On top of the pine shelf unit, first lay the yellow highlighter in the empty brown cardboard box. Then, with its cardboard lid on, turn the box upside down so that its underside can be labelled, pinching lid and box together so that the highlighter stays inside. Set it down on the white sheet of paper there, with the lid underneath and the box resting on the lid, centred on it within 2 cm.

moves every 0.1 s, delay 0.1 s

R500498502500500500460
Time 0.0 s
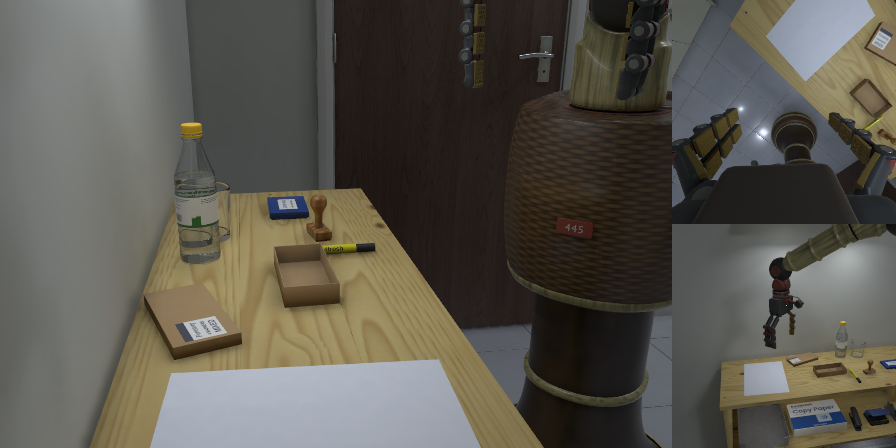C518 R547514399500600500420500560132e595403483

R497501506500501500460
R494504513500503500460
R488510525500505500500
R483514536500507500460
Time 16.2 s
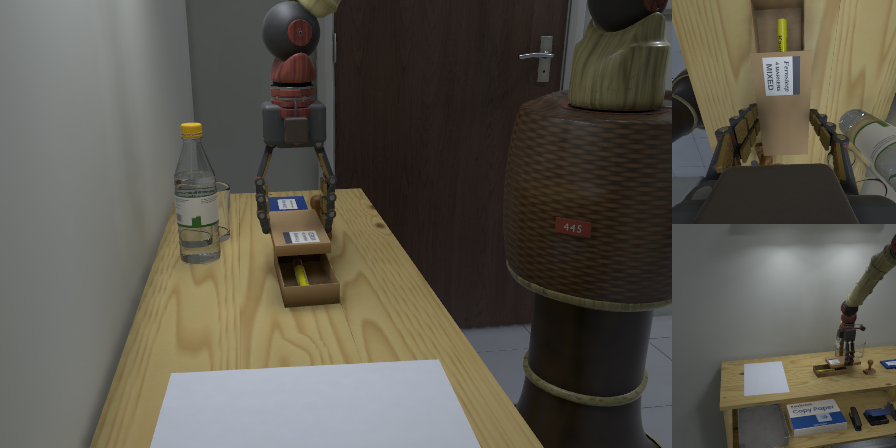C518 R483572483500600500401500483079e549426509

hold
hold
R502498493499500498500
R502498484498501495500
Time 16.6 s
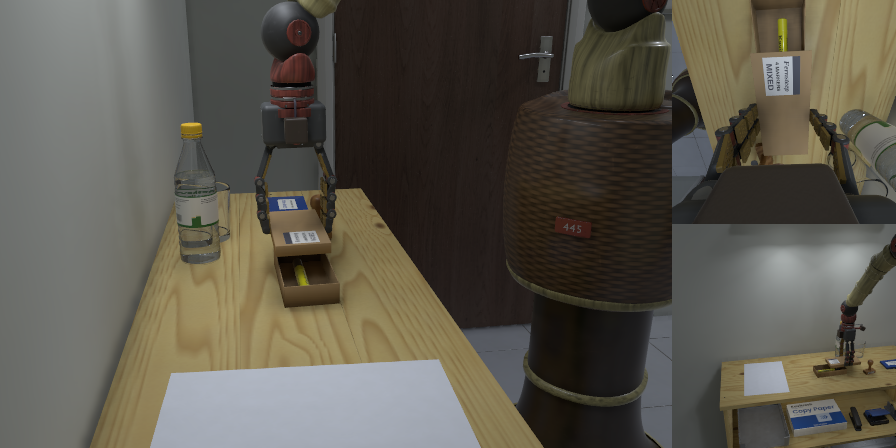C518 R483572483500600500401500483079e549426509

R502498475497500492500
R503498470496500490500
R503498474497500492500
R503499482497500494500
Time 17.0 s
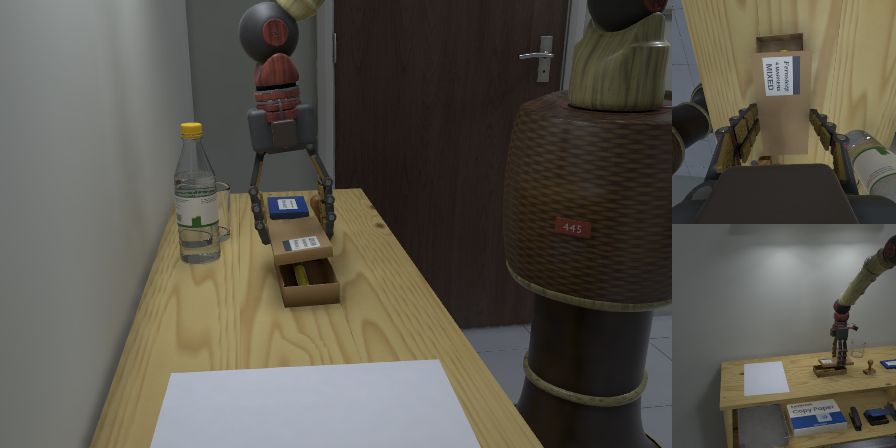C518 R484572472513599496402512484079e546430506

R503501489
R503504494
R503505496
R504504496
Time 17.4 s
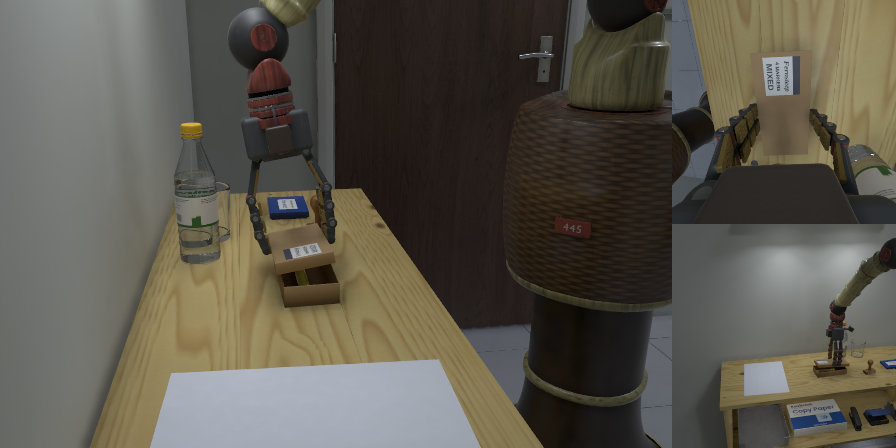C518 R484574467516599494403515483079e544434503

R506501495
R507501495
R506501497
R504503499501500502500
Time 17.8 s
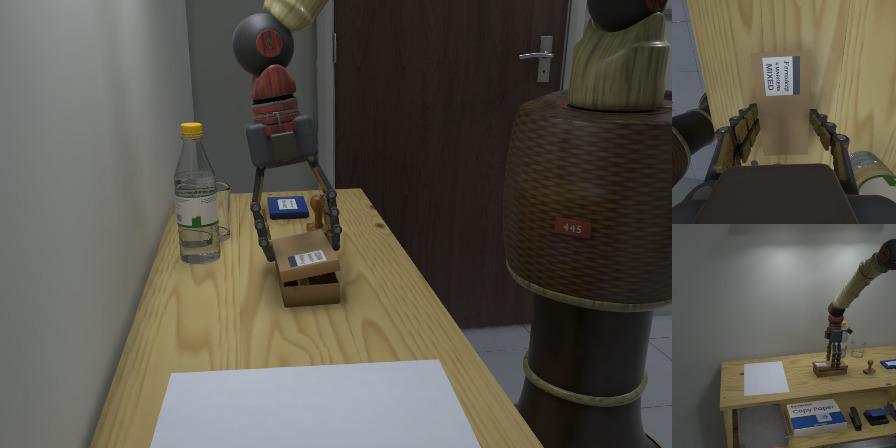C518 R486575465516599494403515483079e544434502

R503506500502500506500
R504508500504500510500
R504508500504500511500
R503506500503500509500
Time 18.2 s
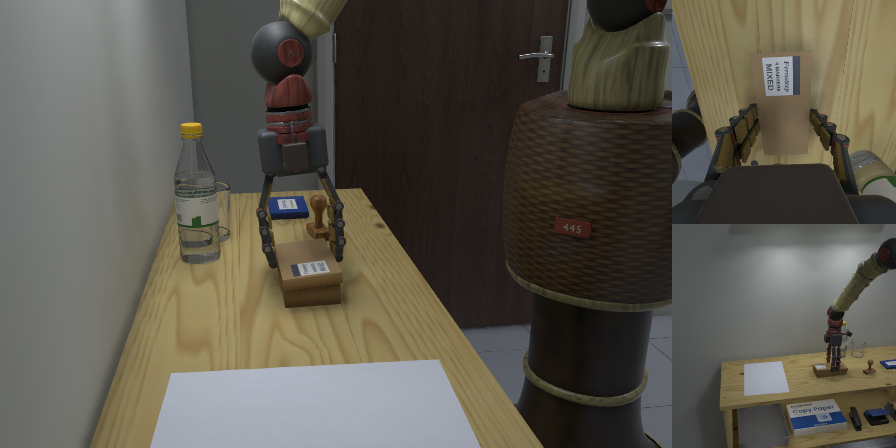C518 R487578465509600497402508484079e547433500

hold
R501500500501500501500
hold
hold
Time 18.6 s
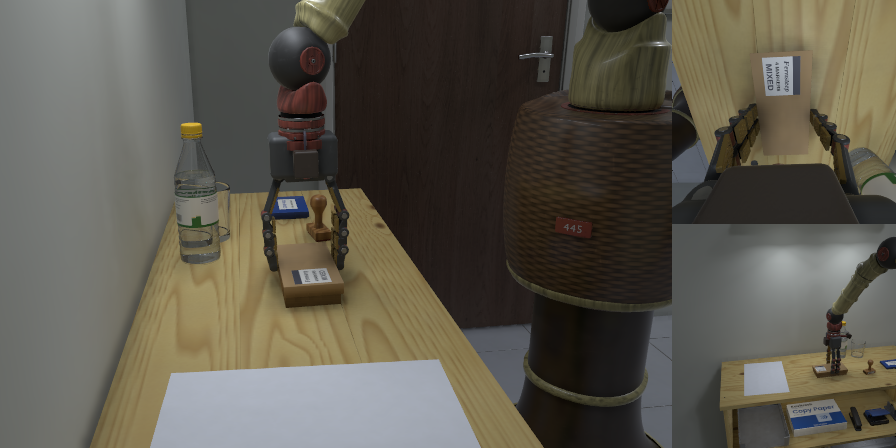C518 R487580465501600501401501484080e549433498

R504497501499503500500
R507497501499507500500
R512497501500512500500
R516497501501517500500
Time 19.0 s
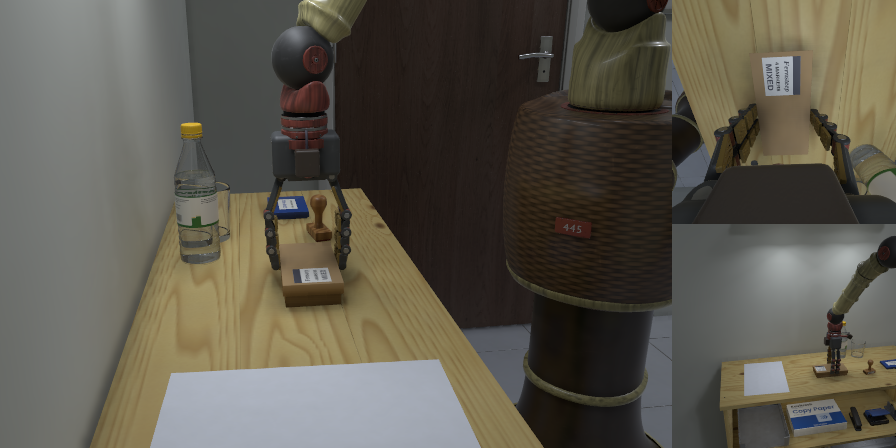C518 R489580465501600500400501491080e549432499

R520497502500522500500
R522497502500525500500
R524499502500527500500
R524498501500527500500
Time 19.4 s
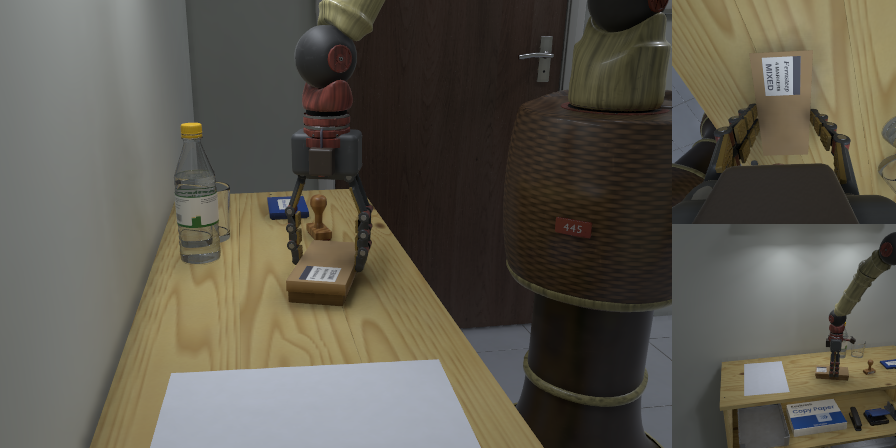C518 R497580466500600500403500524081e553429499

R524498502500527499500
R524498502500527499500
R524499502500527500500
R524498502501527500500
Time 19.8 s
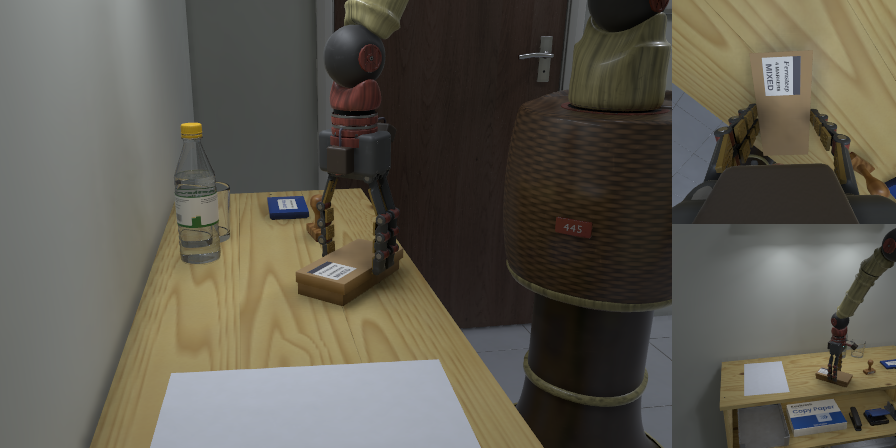C518 R505580466501600500417501556081e557425498

R524498503500527499500
R523498502500527499500
R523498502500527500500
R523498502500527500500
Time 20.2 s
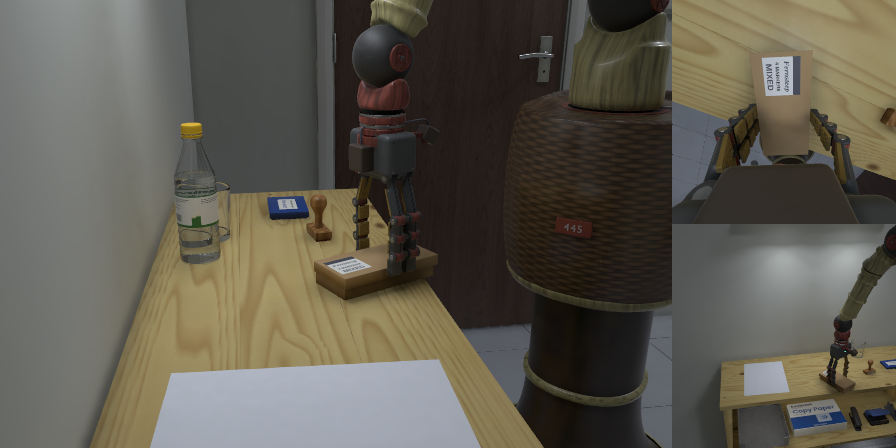C518 R516580467501600500449501586081e562422498

R521499502500524500500
R517499502500519499500
R512498501500514500500
R508498501500509500522
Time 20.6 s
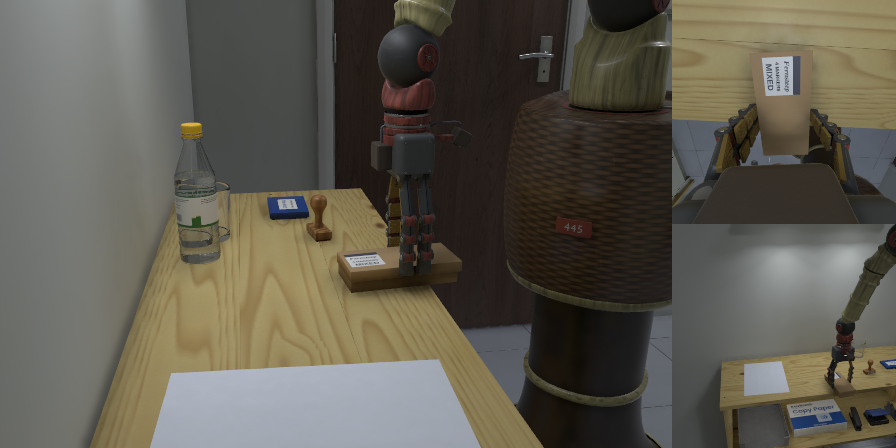C518 R524580467500600499479501598081e566420498

R504499501500505500500
hold
hold
R501498501
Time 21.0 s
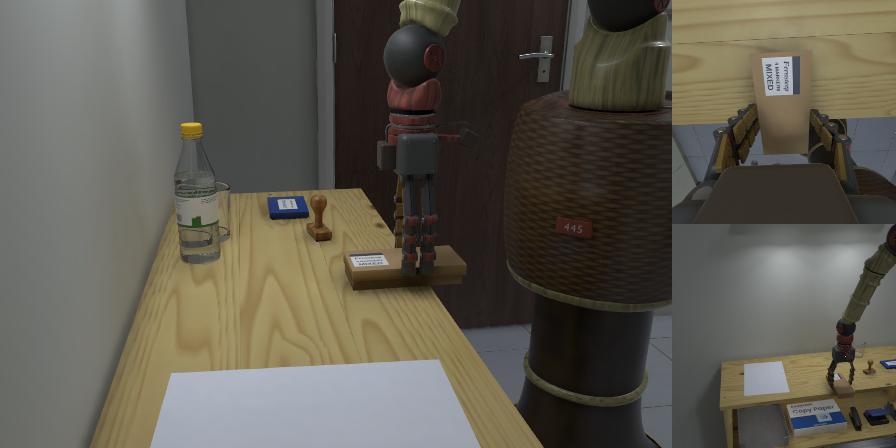C518 R525580467500600500486501599082e567419498

hold
hold
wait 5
R500499500
hold
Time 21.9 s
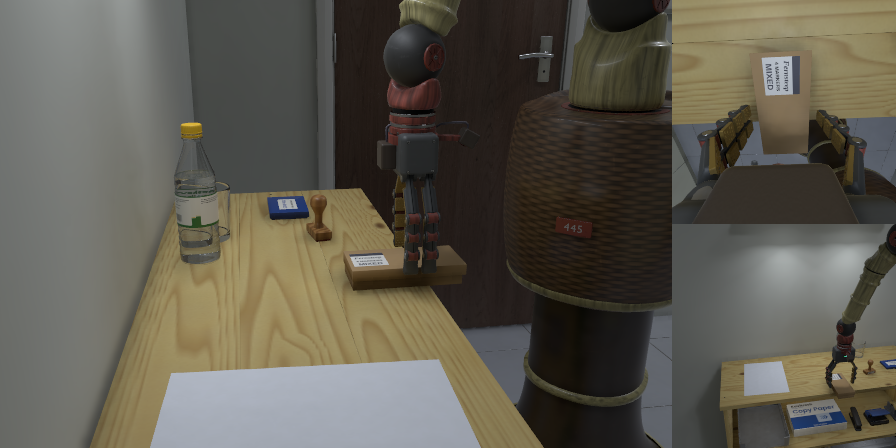C518 R525580468500600500486501599103e567419498

hold
hold
R501489500
R501481501500500501500
R502477502497500504500
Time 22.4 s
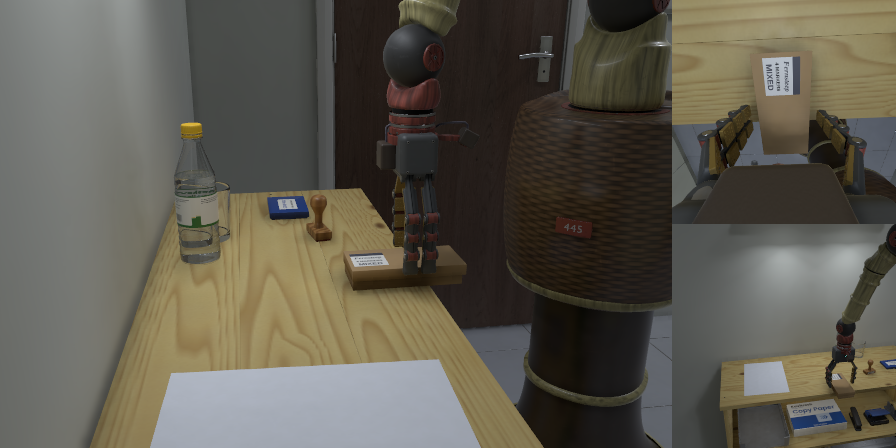C518 R525579467500600500486500599103e567418498

R505481504494500508500
R508488505491500513500
R510495507489500517500e518489512
R511498508487500519500e516493511
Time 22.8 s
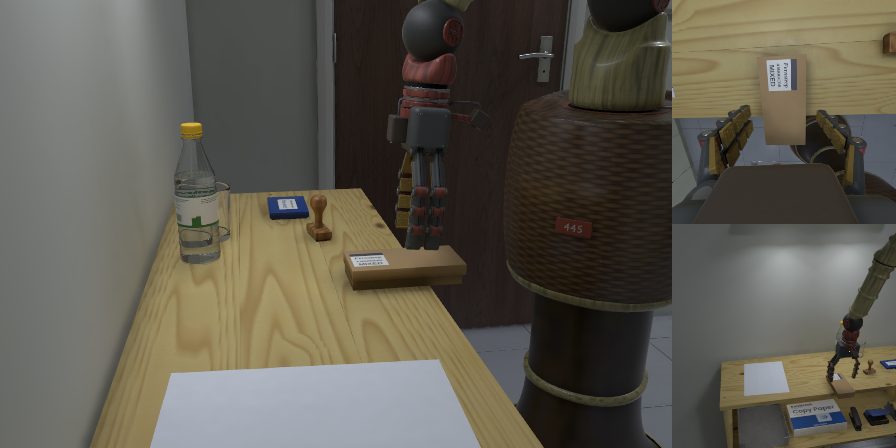C518 R527571469489599492485507599103e575411504

R511498507486500519500e513499507
R512499505488500520500
R514498502491501522500
R517499499495502523500
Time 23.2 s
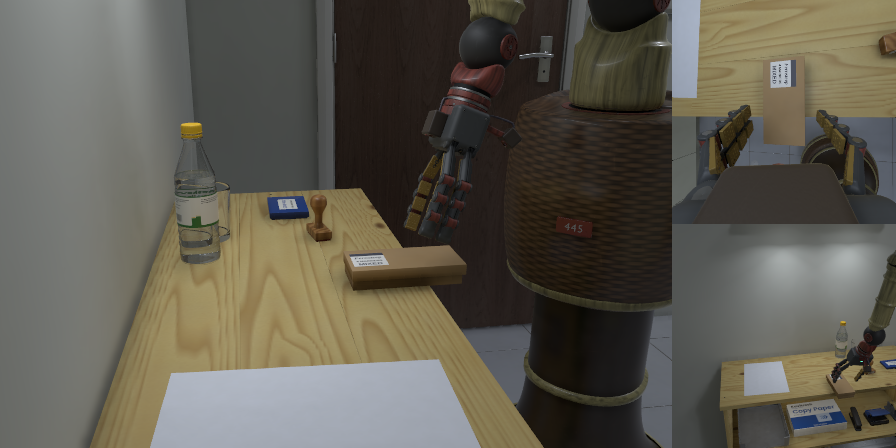C518 R531571471466591476483519597103e581410507

R518500497498503523500
R517501497500504524500
R516502498501504524500
R516503500503504524500
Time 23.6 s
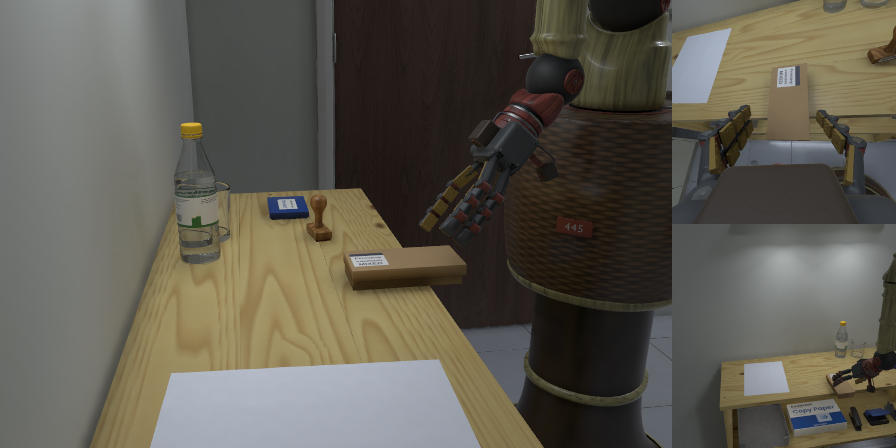C518 R538571470435571472479519596103e588419495

R514504502503505524500
R513505503503505524500
R513505503502504524500
R512506502502504524500
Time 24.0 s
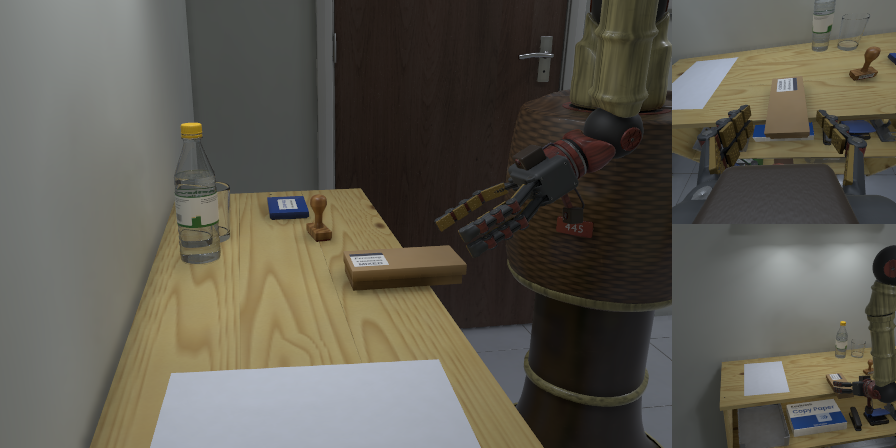C518 R543573470415549479481509598103e601438475

R511508502501504523500
R508513502500503523500
R505520502499502523500
R502527503498501522500
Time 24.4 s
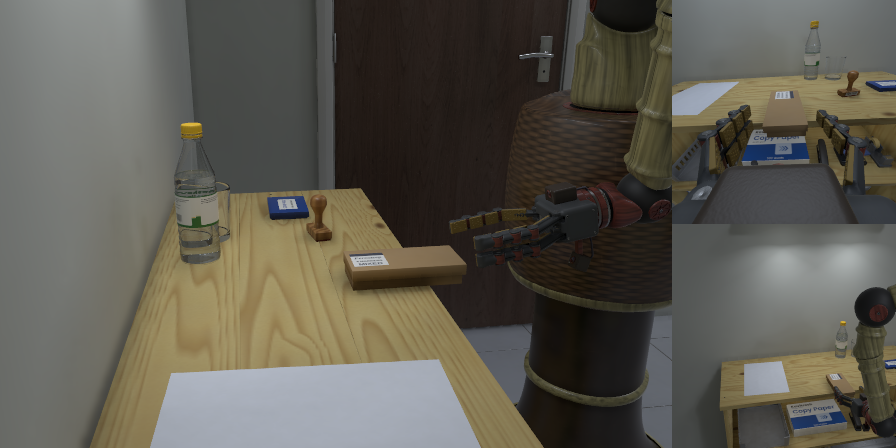C518 R549577470402514485485501599103e614465461

R500529502498500519500
R499523503498499514500
R499514502498499508500
R499506502499499503500
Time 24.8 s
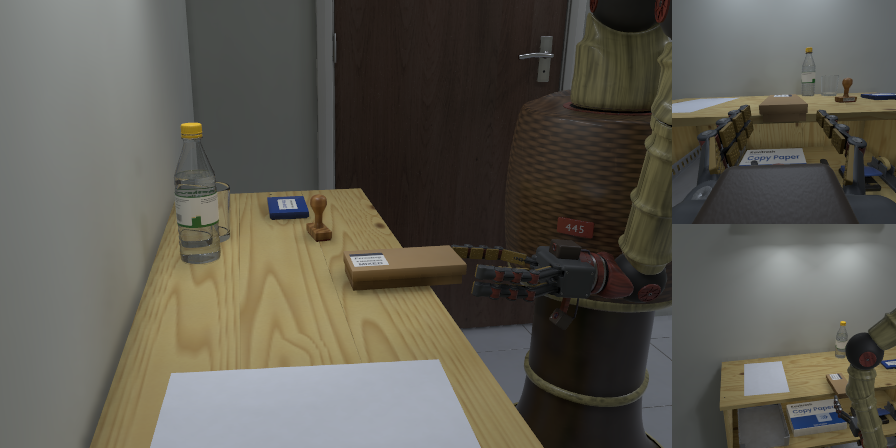C518 R549588471402486487487500599103e614496459

hold
hold
hold
R500499501500500500500
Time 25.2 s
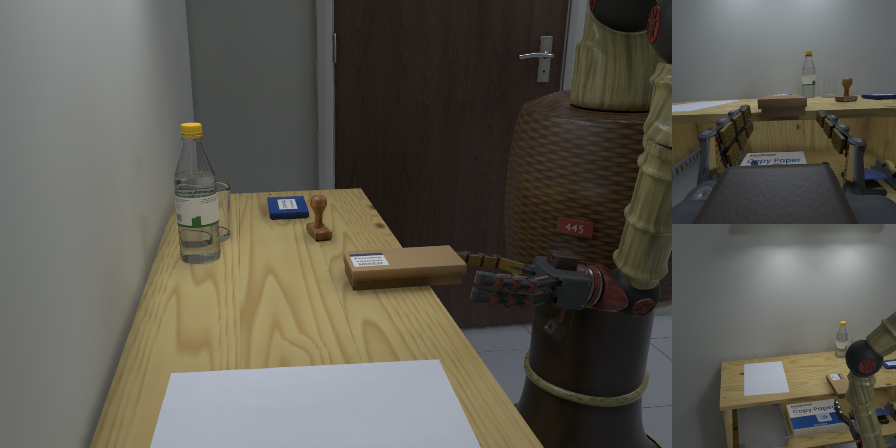C518 R549590471402483486486500599103e613500459

hold
hold
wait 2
R499499501
hold
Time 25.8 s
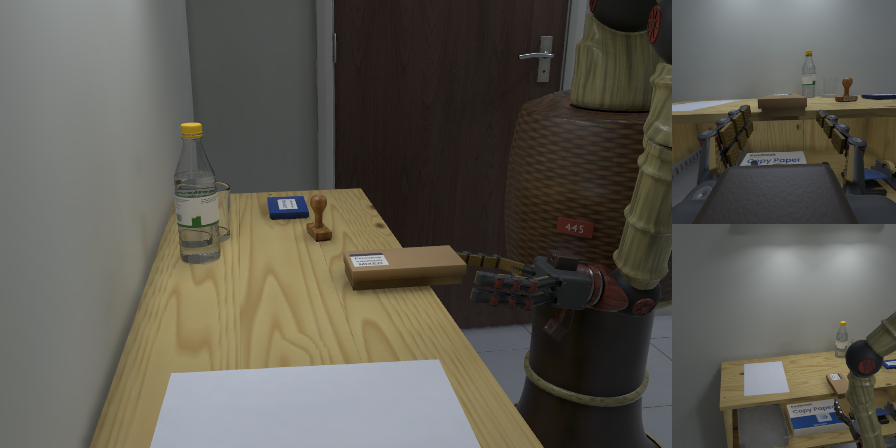C518 R549590471402483486486500599103e613500459

hold
hold
R493500501
R485500500
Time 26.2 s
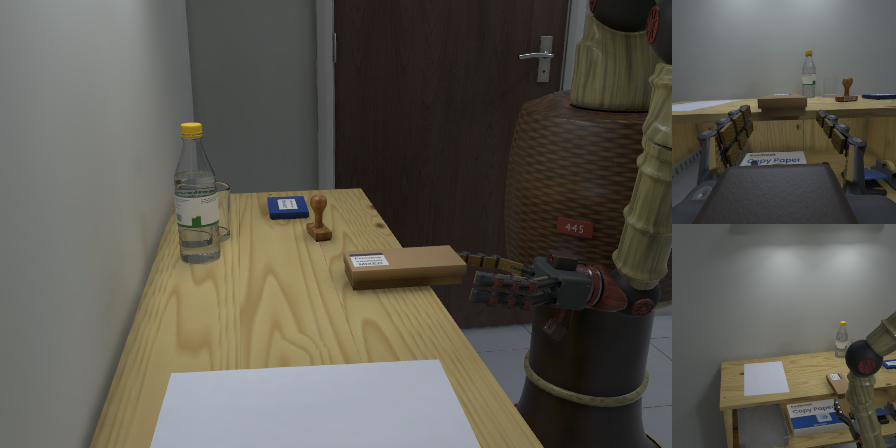C518 R548590471403483486486500599103e613500459

R481500499
R481500498
R483499498
R486499499
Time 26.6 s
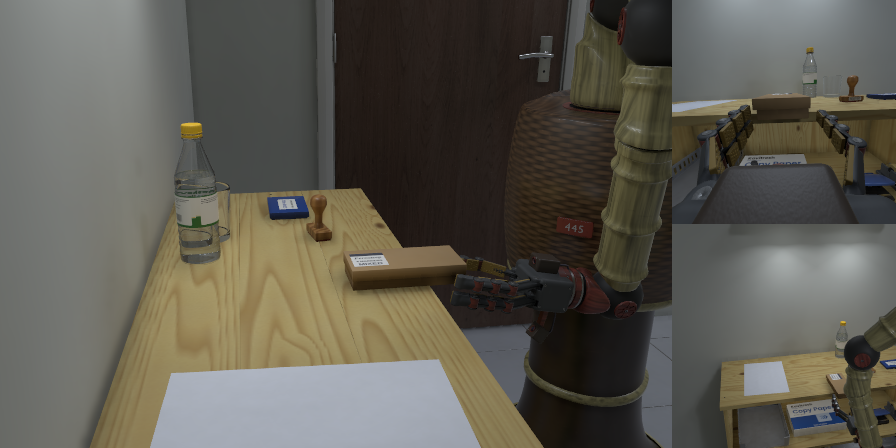C518 R541591470402482486486500599103e604501460

R492498500
R497498501
hold
R500499501500500500469
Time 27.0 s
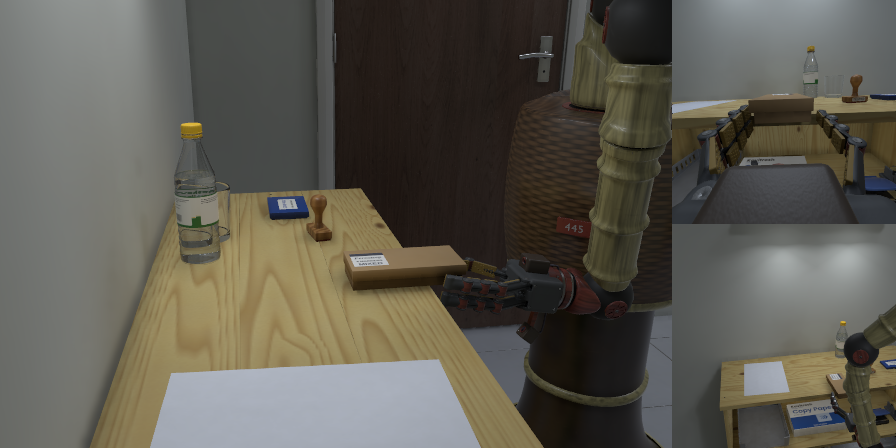C518 R537590470403482486486500599103e599500461

hold
hold
hold
hold
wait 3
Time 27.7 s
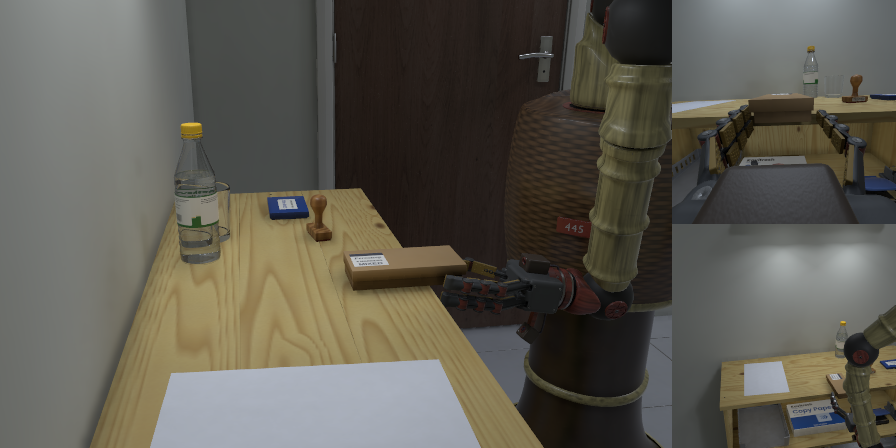C518 R537591470403482486486500599101e599500461

hold
hold
hold
hold
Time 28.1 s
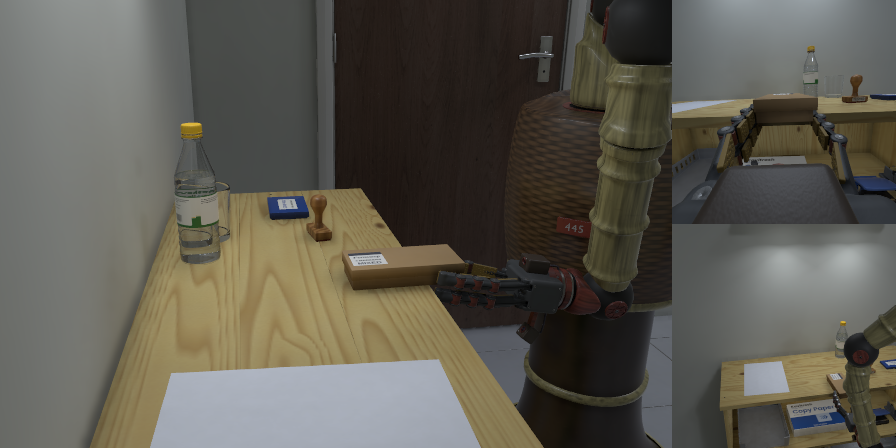C518 R537591470403482486486500599075e599500461

hold
hold
R500490501499500500507
R500481500498500499500
R498478495491500498500
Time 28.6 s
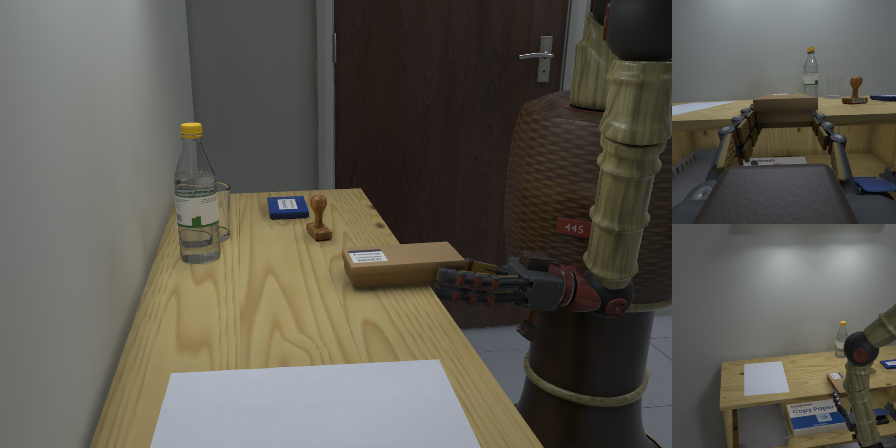C518 R537588469402483486486500599075e599499461

R497480489484500498500
R495482484478501498500
R494483481474501497500
R494484479472500496500
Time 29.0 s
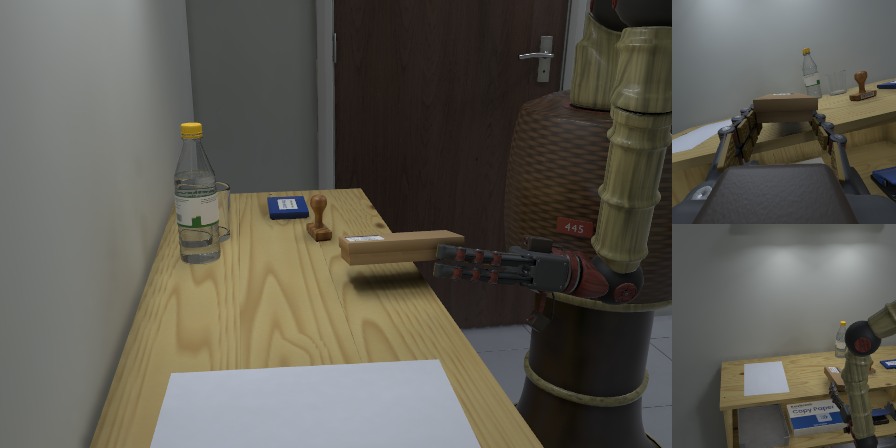C518 R536581464402483491487525596075e601490461

R494483478472500496500
R493484477472500496500
R492485476471500496500
R492486473471500496500
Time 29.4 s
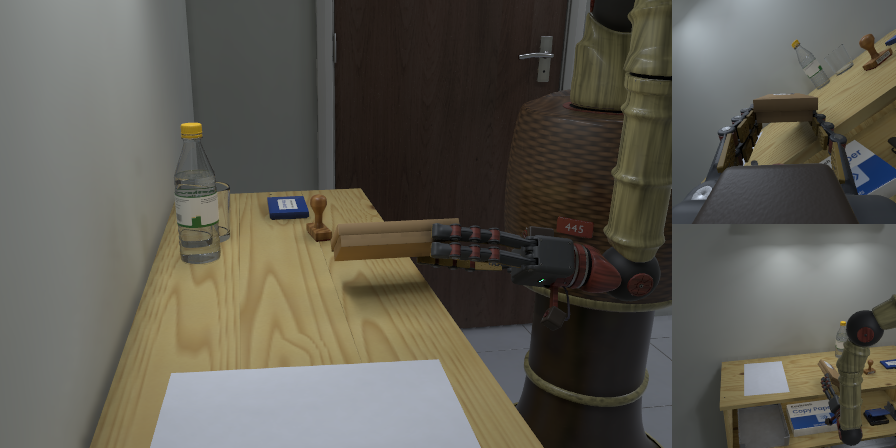C518 R533575454401487497490563577075e603480461

R491487470471500496500
R489489467472500496500
R488490465472499496500
R488491464472499496500
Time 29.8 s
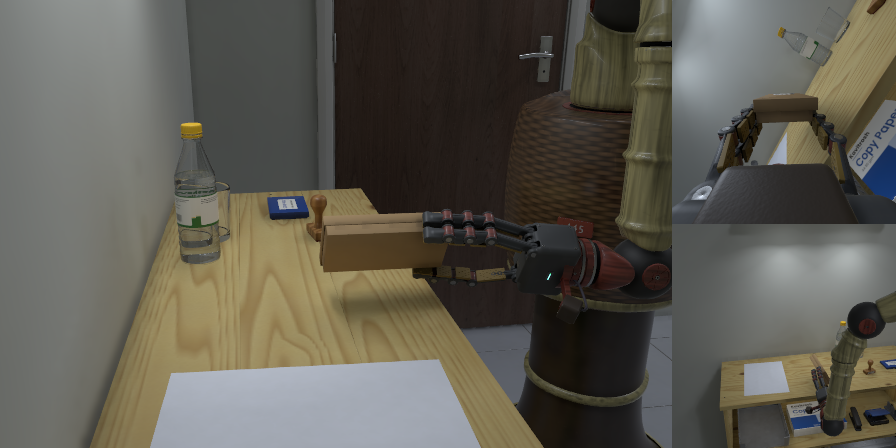C518 R529570441400492502494589545075e604474461

R488491464471500496500
R488492464471500496500
R488493464472499496500
R487495465472499496500
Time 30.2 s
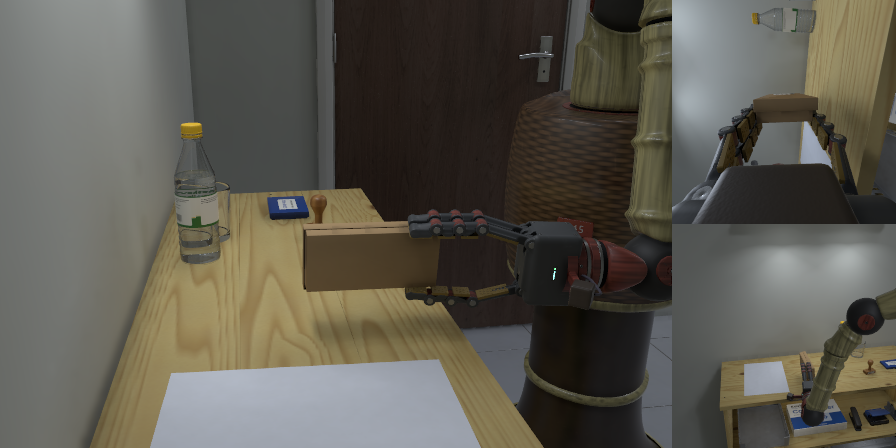C518 R524567425400499504499600504075e604471460

R487496464471499496500
R487498465471499496500
R487498465472499496500
R487498466472499495500
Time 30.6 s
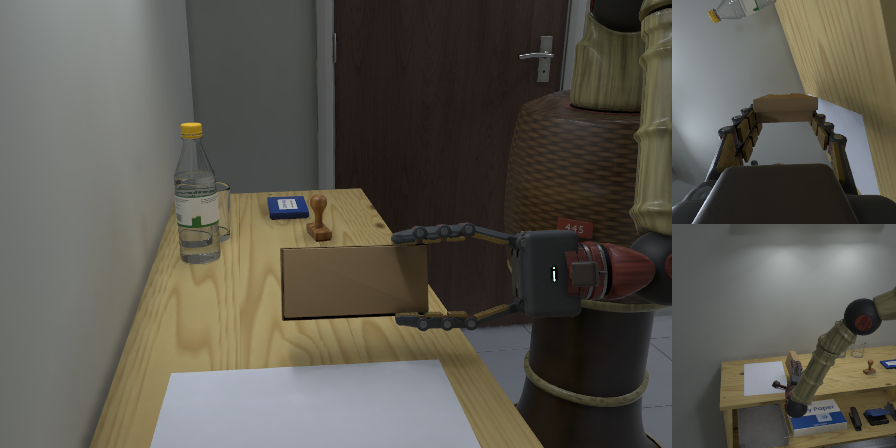C518 R518567409400506502505593463075e603471459

R487499468471499495500
R488502472471500496500
R490504475472500496500
R491506479472499496500
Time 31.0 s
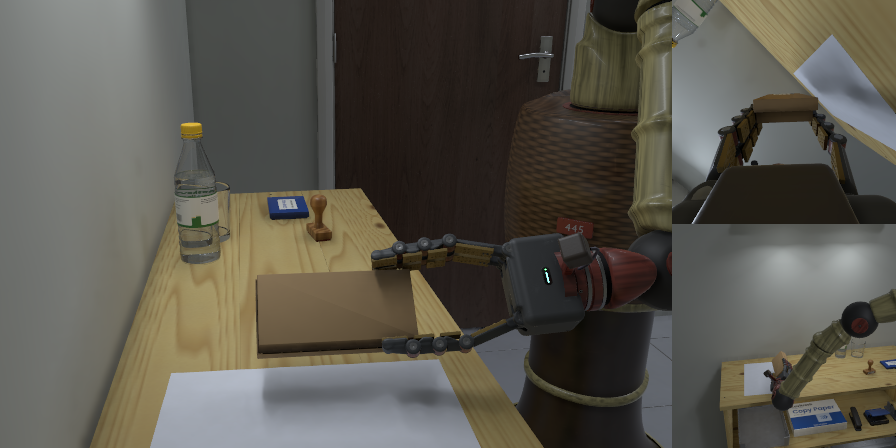C518 R513567395401513499510569428075e601474457

R492506481471499496500
R492508484471499496500
R493509485472499496500
R494509487475499496500
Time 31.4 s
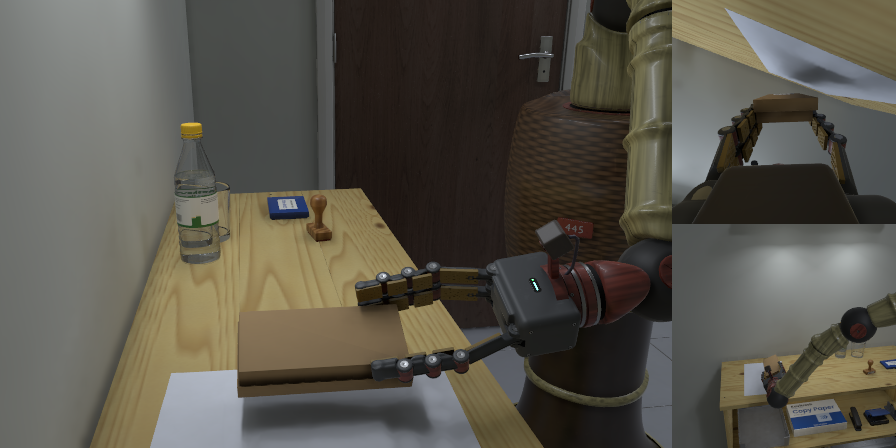C518 R509571387402516492513533406075e599479458

R494508489478500497500
R495508492483500498500
R497510495488500498500
R499510498494499499500
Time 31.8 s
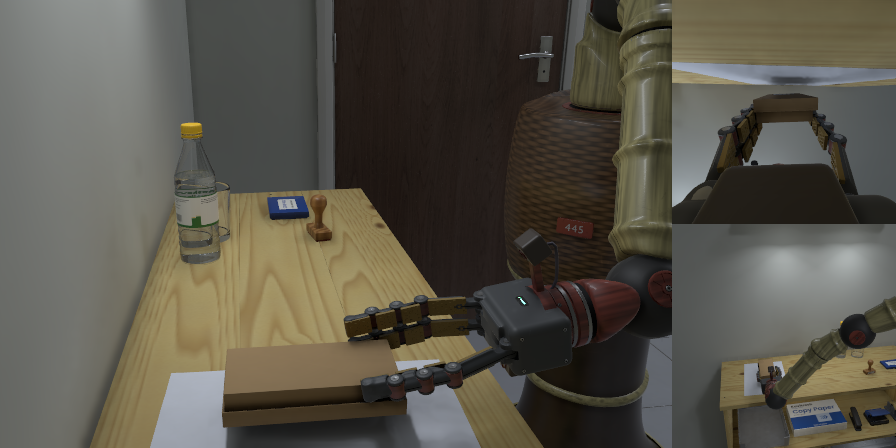C518 R507575382402517488514506401075e598485458

R500510501
R500506502499500500500
hold
hold
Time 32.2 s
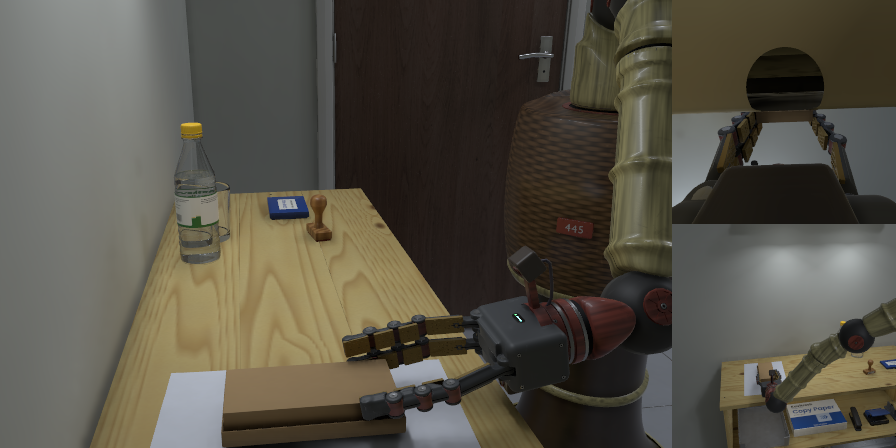C518 R507580381403517486514500401075e598489458

hold
hold
R500498501
R501499499
R502500497
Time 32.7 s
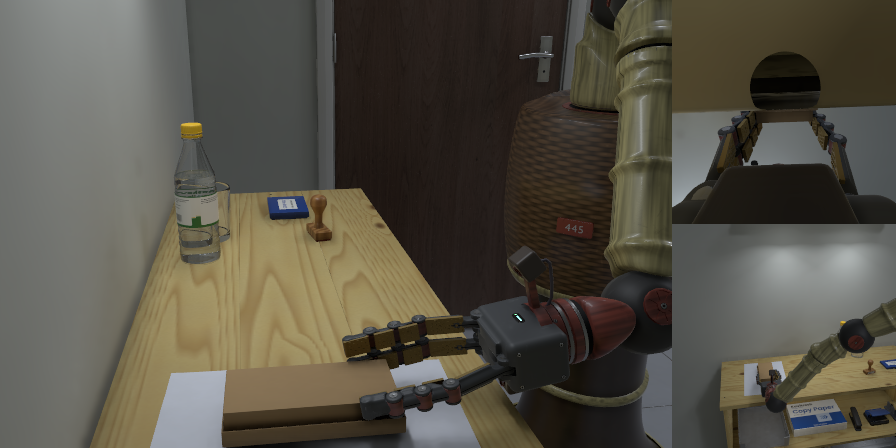C518 R507580381403518486514500401075e598489458

R502500496
R501500496
R501501498
R500502500
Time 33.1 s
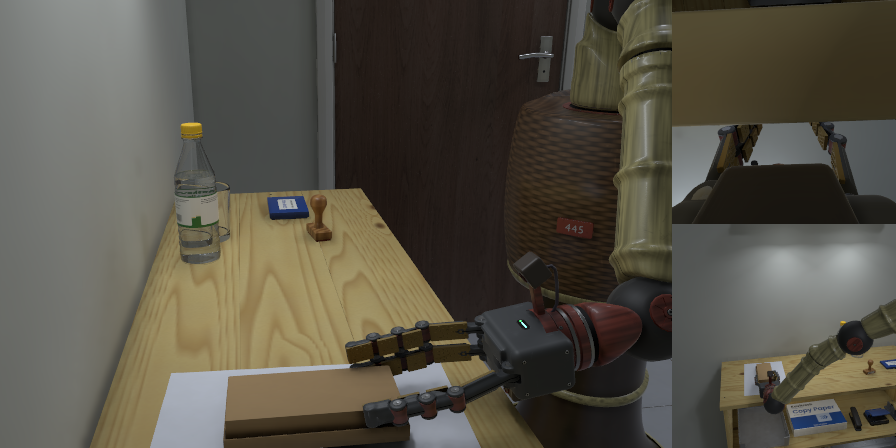C518 R508580379403518486514500401075e598491456

R500502501
R500503502500500500521
R500498501
hold
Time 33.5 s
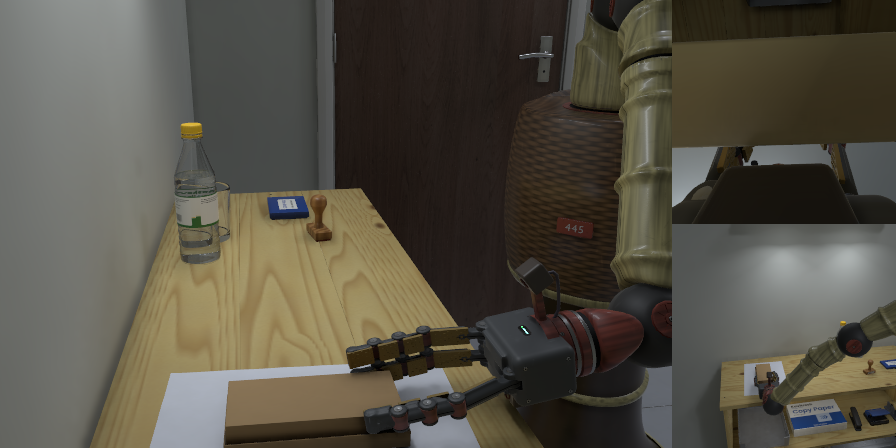C518 R508581379402517486514500401075e598492456

hold
hold
hold
R500498502
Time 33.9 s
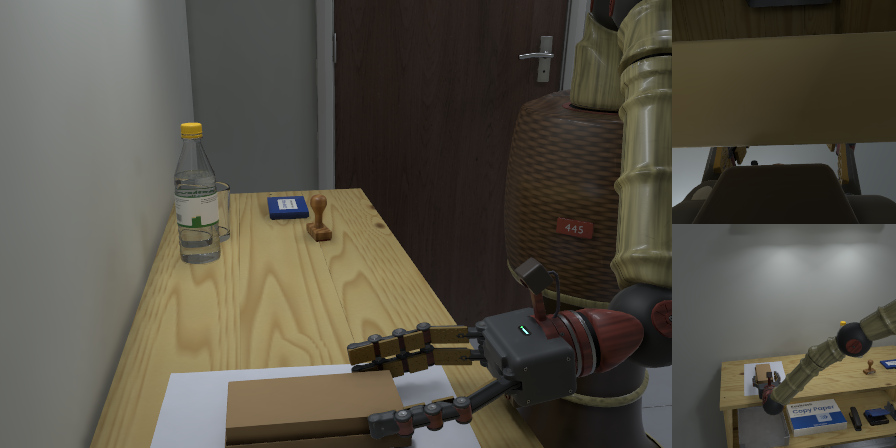C518 R508581379402517486514500401093e598492456

R500498502500500500516
R503495502
R509492503
R515487504
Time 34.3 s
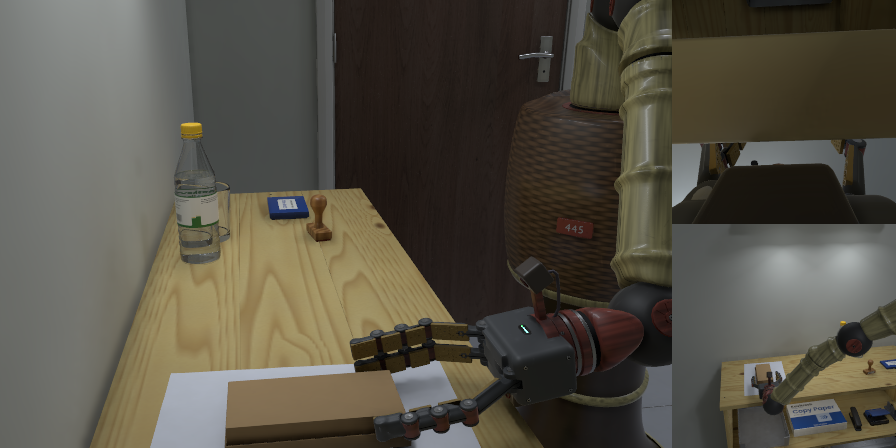C518 R508581379402517486514500401106e598491456

R520482504
R523476504
R525472505
R525470505
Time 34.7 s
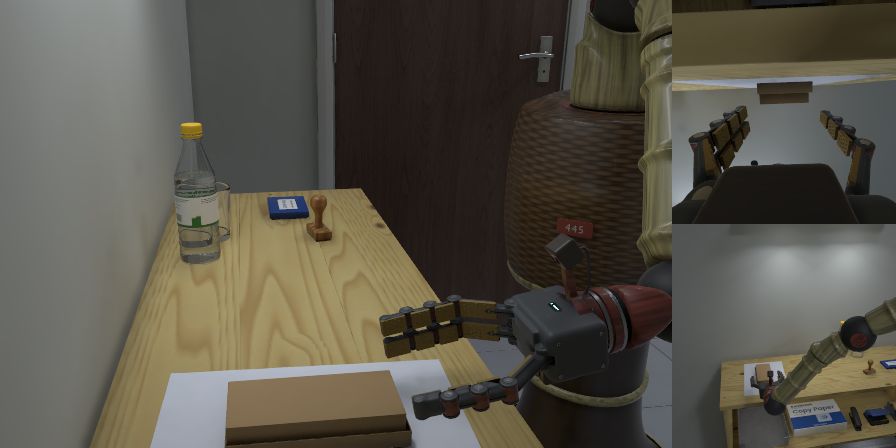C518 R516575380403517486514500401112e603484457

R523470504
R518475504
R512481503
R506491503
